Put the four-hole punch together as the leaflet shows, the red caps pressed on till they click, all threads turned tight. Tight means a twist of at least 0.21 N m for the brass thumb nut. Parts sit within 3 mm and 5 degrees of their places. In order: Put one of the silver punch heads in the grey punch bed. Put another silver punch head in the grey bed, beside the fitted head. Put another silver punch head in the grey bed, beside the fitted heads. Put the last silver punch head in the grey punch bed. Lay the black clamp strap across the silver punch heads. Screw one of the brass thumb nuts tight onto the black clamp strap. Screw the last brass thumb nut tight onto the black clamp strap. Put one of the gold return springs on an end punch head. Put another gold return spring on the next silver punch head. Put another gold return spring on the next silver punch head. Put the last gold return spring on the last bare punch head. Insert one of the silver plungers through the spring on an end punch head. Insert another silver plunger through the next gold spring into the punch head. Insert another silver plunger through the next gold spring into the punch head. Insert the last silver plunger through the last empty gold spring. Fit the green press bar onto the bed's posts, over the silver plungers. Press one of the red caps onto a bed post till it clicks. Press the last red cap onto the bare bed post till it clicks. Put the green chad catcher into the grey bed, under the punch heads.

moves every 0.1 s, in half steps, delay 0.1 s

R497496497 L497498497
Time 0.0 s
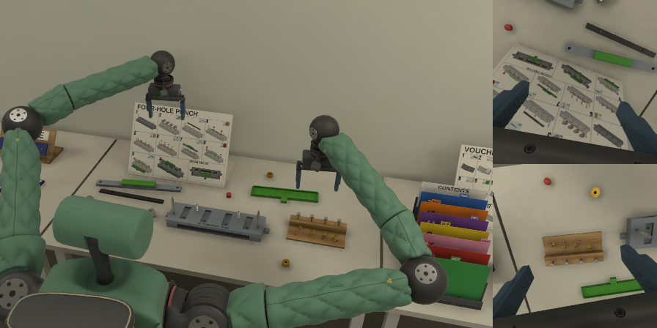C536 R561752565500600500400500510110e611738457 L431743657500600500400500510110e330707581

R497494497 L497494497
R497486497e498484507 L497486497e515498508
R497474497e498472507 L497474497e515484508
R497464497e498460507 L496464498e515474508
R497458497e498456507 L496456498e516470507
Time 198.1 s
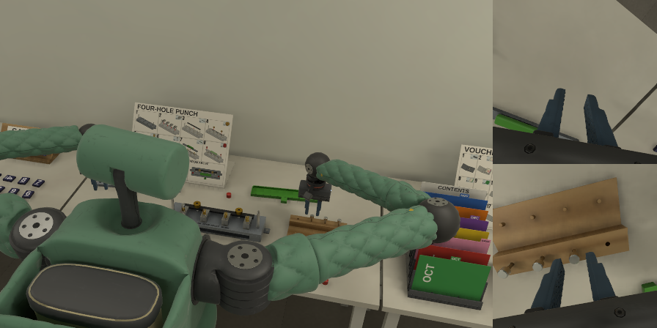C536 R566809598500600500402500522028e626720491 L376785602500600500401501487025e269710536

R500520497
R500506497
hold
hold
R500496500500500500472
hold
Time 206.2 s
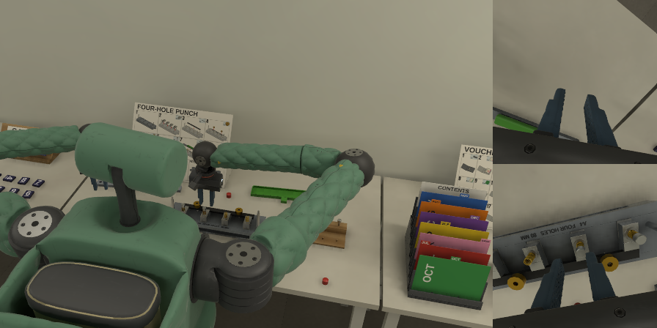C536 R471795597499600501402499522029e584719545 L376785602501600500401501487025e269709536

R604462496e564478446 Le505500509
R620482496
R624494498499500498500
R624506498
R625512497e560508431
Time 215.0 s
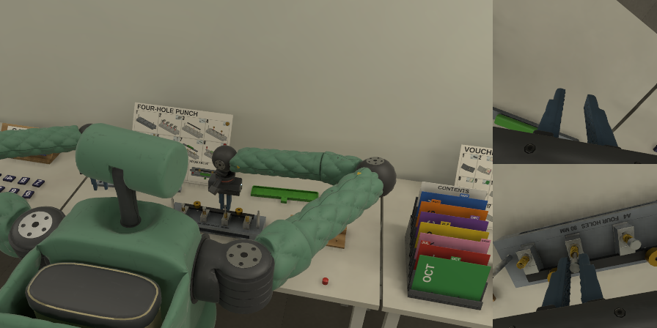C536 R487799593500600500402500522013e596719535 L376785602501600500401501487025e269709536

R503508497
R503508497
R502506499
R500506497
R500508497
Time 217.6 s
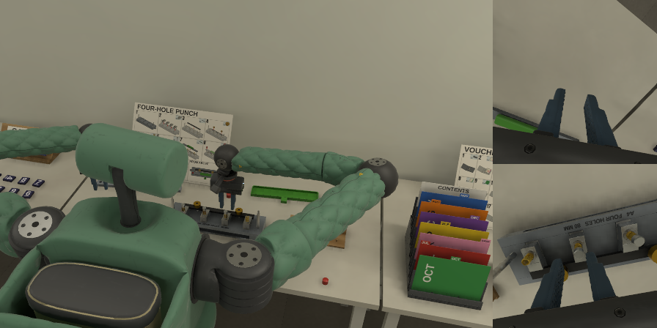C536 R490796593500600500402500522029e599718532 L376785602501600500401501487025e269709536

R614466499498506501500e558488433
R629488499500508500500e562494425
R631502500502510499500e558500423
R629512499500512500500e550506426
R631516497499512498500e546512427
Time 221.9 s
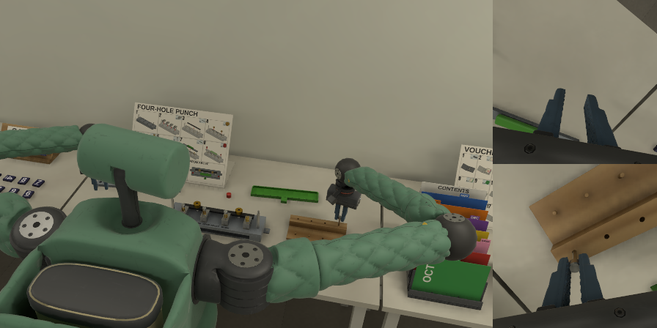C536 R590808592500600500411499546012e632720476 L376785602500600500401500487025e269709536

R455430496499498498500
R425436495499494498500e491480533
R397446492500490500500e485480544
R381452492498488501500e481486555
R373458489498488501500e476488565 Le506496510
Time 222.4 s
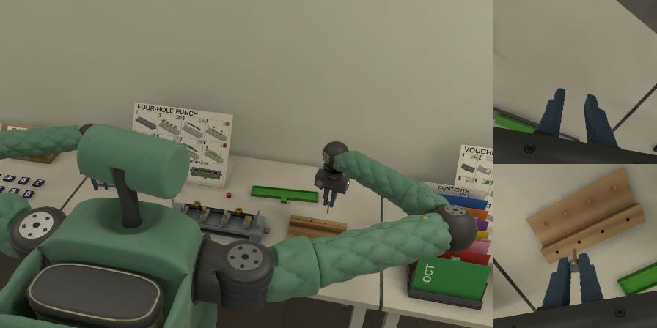C536 R575791592500600501409500542012e631715479 L376785602500600500401500487025e269709536

R374464490500488500500e473486567
R372466490501486502500
R372468490500486503500
R372472490498486501500
R372482490500488500500e450492589
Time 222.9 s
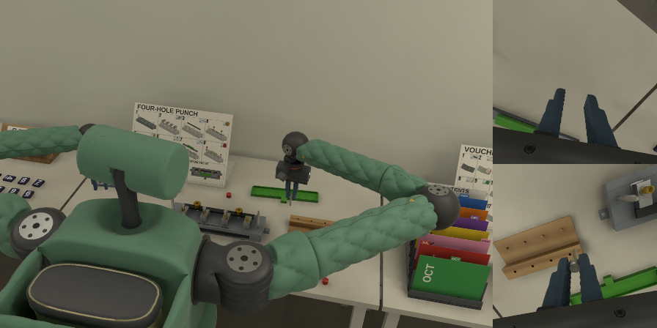C536 R541782590500600500405500531012e624711496 L376785602500600500401500487025e269709536

R376498489501490502500e447494586
R383516491501490502500
R414540491
R448556494
R478554495
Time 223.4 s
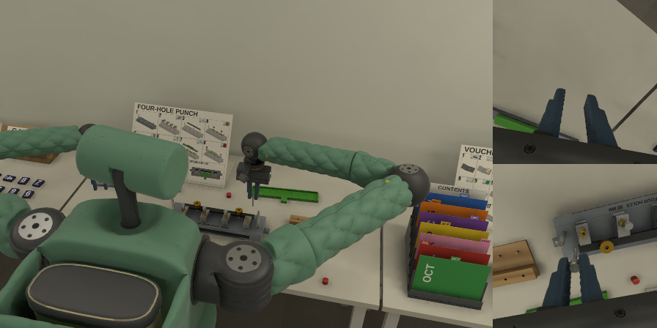C536 R509784589500600500403500522012e612711516 L376785602501600500401501487025e269709536

R492540496501498502500
R500520497
R502506499500500500500
hold
hold
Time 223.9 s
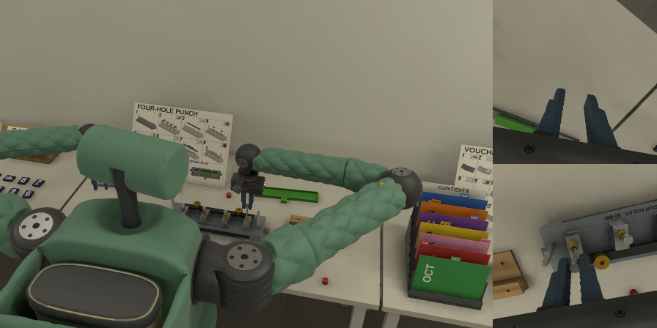C536 R506794589500600500402499522012e610717519 L376785602500600500401501487025e269709536

hold
hold
R505498496
R505498496
hold
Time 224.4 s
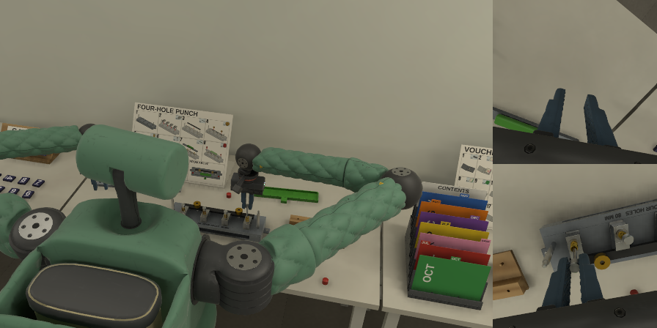C536 R506794588500600500402500522012e610717519 L376785602501600500401501487025e269709536

R503496497
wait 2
R500498497
hold
R502502499
R502506499
R500508497
R500508497
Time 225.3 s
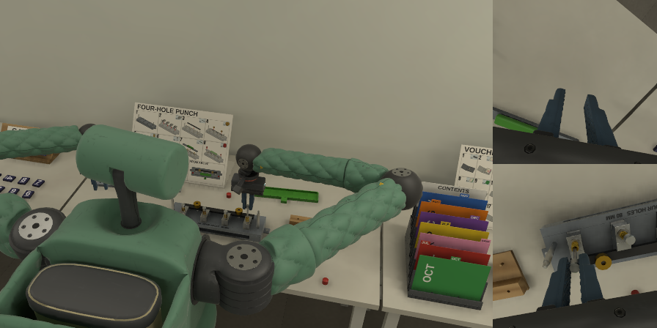C536 R506795589500600500402500522012e610717519 L376785602501600500401501487025e269709536

R500508497
R500508497
R503508497
R503508497
R502506499
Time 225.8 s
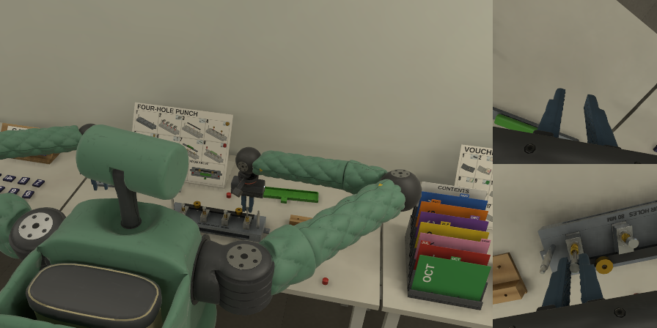C536 R506797589500600500402500522012e610719519 L376785602501600500401501487025e269709536

R500506497
R500508497
R500508497e494504508
R502508499e492502509
R502506499
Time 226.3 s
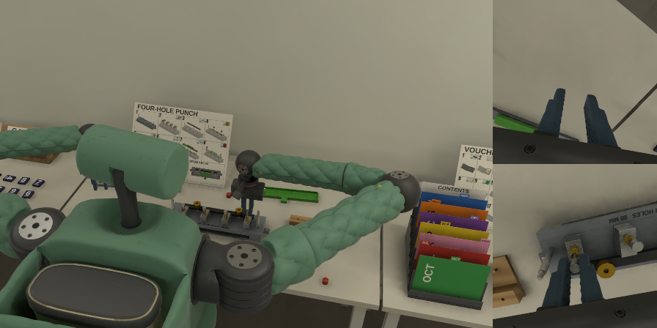C536 R506800588500600500402500522012e610720520 L376785602501600500401501487025e269709536

R502508496
R502508496
R500508497
R502508499
R502508499
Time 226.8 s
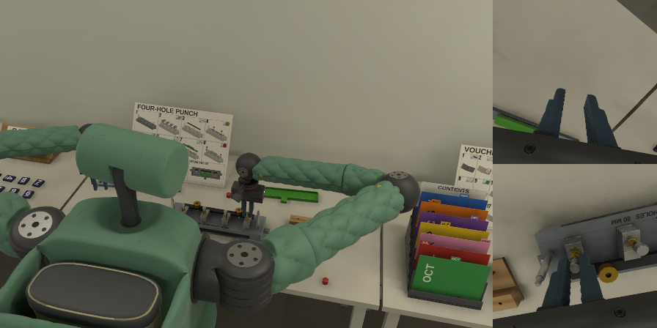C536 R506803588500600500402500522012e610720520 L376785602501600500401501487025e269709536

R502508499
R500506497
hold
hold
hold
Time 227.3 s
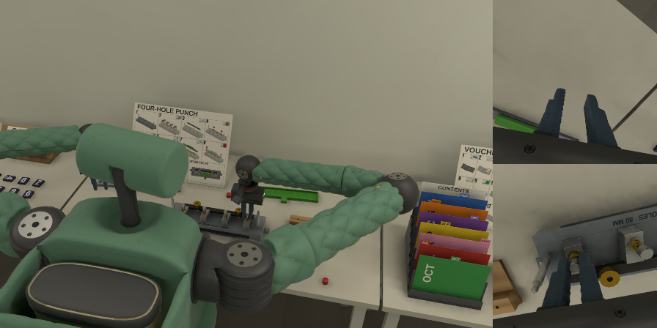C536 R506805588500600500402500522012e609722520 L376785602501600500401501487025e269709536

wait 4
R500498497500500500510
hold
hold
R502498499
hold
hold
R500476497 L506490510500504500500
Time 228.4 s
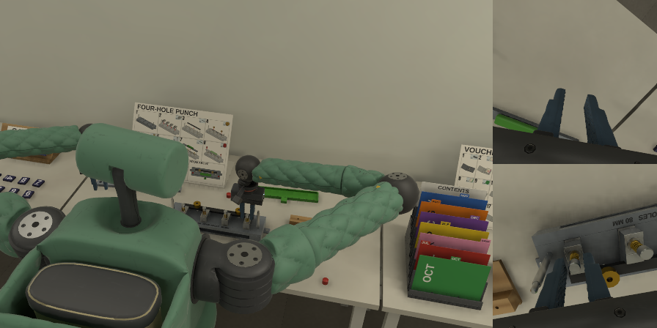C536 R506805589500600500402500522022e609722520 L376785602501600500401501487025e269709536

R503450495 L510488528500510500525
R509424492 L517502551500532500500
R518412485500502500500 L522522567500554500500
R529422478500504500500 L527532576500572500500
R541446468500506500500e526474463 L526536575501578502500e552502568
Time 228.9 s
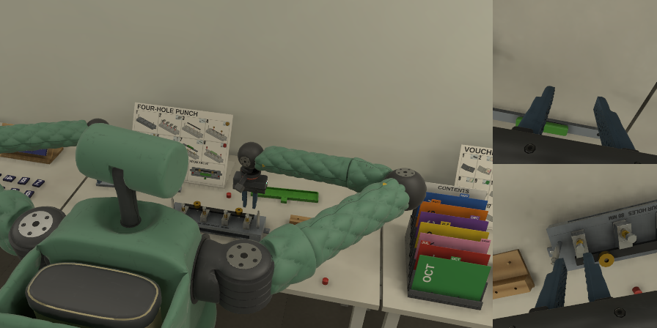C536 R509789586500600501403500523022e612715517 L380787615501600499401501517050e275708544

R562466459500510500500e539484444 L523536574503582500500e557500567
R578478450500514500500e548494423 L524534572502584499500e557504565
R597486447498518501500e552500409 L524536569502582499500
R610490447498518501500e553504395 L522536570503582500500e559520561
R617488449500520500500e551502389 L524538572503584500500e563524559
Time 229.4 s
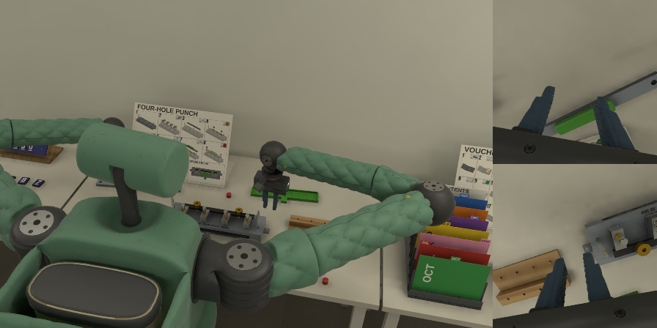C536 R528782575499600500406499535022e624711497 L386798635501600499441501581050e288708559

R614494452499520498500e541508393 L521546569500580500500e563528559
R617488456499520498500 L522542573502576499500
R613496455499518498500 L520548567503568500500
R599502459500514500500 L513544547503544500500
R584504466500510500500 L508536525503520500500
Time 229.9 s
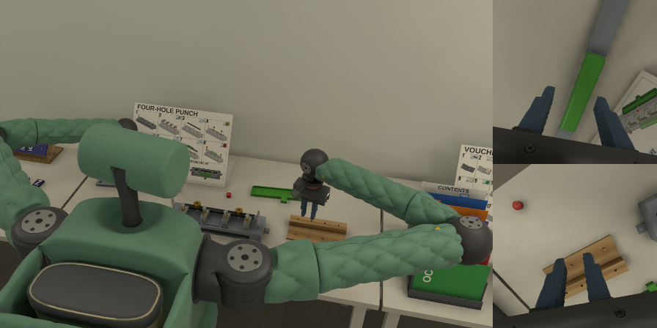C536 R559781562500600500414500550022e635712465 L393811654500600499505501600050e302714572

R554512478499506498500 L501520507500506500500
R527520488 L497504500500502500500
hold
R499504498
L499498498
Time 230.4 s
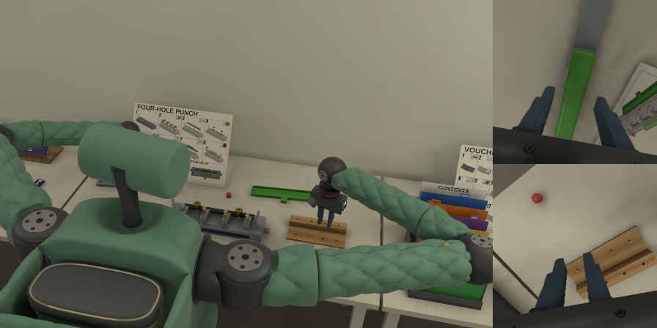C536 R569785558500600500415500553022e637715452 L393815656500600499510501599050e305717574

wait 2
R499496498
L496496498
R497494500 L495496497
R494494500 L495496497
hold
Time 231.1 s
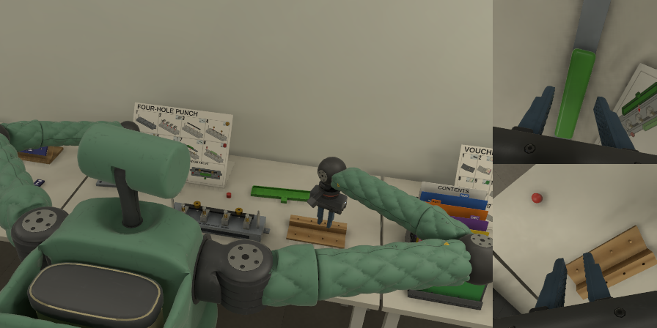C536 R569785558500600500415500553022e637715452 L393814655500600499510501599050e305717574

L499498498
hold
L499502498
L499518498e519506513
L500538500
L500544500502500499500
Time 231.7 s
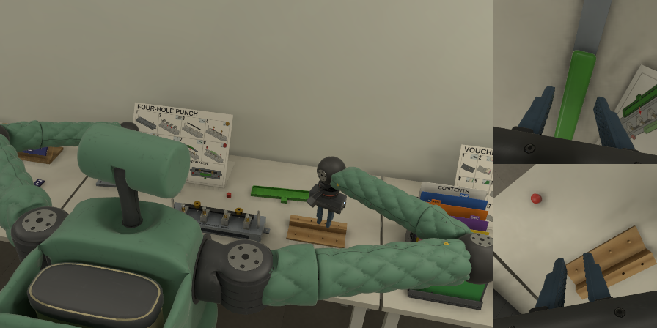C536 R569785558500600500415500553022e637714452 L393816655500600499510501599050e305717574

L500542497
L499520498
hold
hold
hold
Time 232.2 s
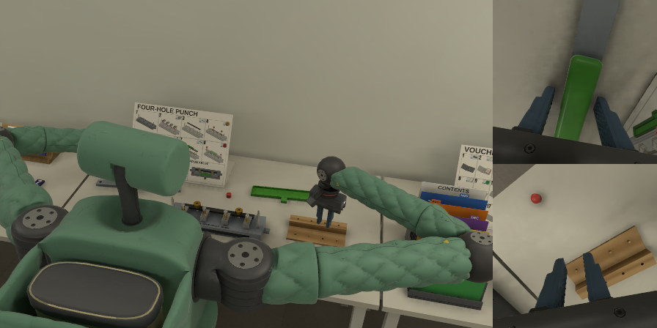C536 R569785558500600500415500553022e637714452 L393825656500600500510500599050e307721575

hold
hold
L500498500
hold
L502498499
hold
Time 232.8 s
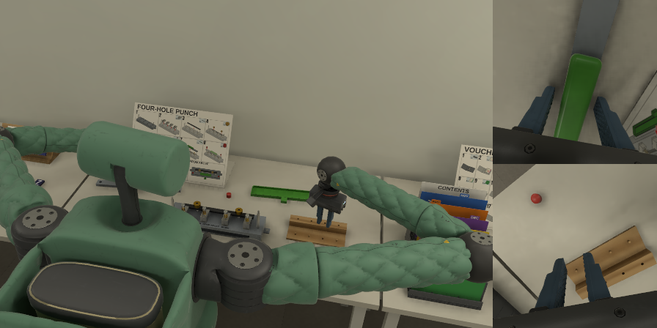C536 R569785558500600500415500553022e637714452 L393825656500600500510500599050e307721575

L499498498
hold
L499498498500500500460
L499496498500500500460
L499496498500500500460
hold
L499498498500500500470
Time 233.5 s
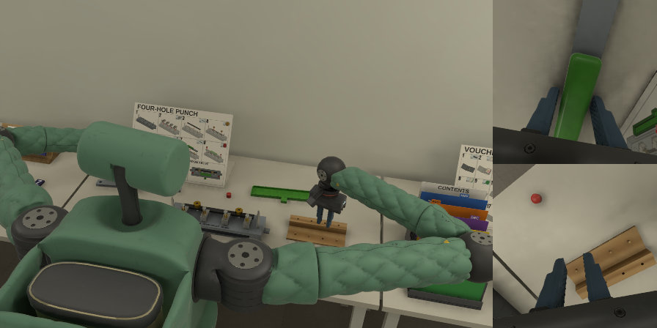C536 R569785558500600500415500553022e637714452 L393825656500600500510500599030e307721575

hold
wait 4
L508482491
L521464482
L547448466
L570442447500504500500e520482515
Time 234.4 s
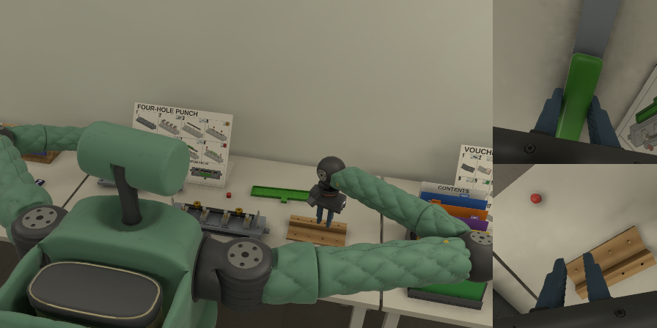C536 R569785558500600499415500553022e637714452 L396820653500600500510500599030e307720575

L590438433e532478523
L598440431500504500500e537478526
L600444426499506498500e543480527
L599446428499506498500e544484528
L599448428499506498500e553484532
